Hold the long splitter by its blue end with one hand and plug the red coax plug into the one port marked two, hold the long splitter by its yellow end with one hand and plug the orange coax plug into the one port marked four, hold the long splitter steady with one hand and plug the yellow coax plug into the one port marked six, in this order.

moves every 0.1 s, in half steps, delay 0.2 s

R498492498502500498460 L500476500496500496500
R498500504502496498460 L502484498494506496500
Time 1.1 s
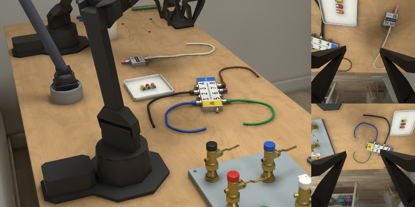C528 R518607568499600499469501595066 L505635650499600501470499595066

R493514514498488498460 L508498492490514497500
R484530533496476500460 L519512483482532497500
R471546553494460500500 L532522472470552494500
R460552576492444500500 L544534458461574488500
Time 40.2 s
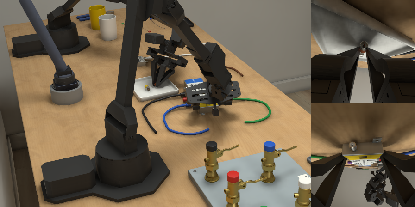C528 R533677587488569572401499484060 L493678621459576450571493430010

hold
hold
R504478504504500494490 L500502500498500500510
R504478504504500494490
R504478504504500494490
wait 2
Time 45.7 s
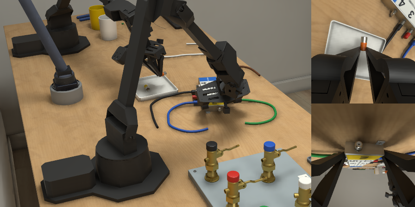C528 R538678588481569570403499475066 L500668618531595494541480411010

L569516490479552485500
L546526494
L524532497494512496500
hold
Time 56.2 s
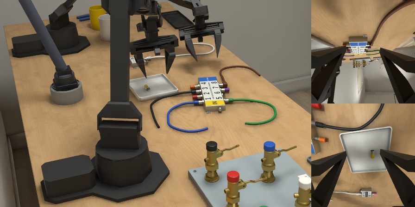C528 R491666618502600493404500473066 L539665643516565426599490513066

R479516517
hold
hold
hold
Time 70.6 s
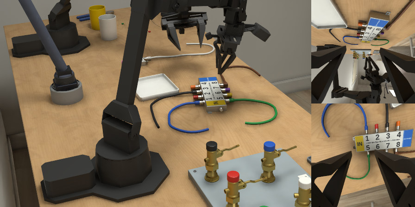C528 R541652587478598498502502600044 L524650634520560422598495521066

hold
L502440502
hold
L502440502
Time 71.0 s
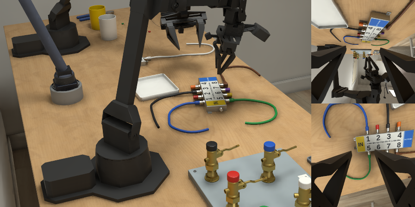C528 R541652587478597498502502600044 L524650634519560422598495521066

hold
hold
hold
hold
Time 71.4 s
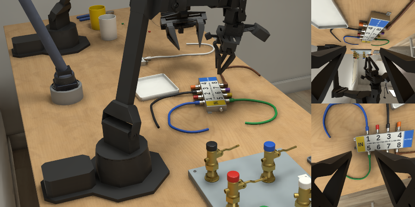C528 R541652587478597498502502600044 L524650634519560422598495521066

hold
hold
hold
hold
hold
hold
hold
hold
hold
hold
hold
hold
R500468498
done
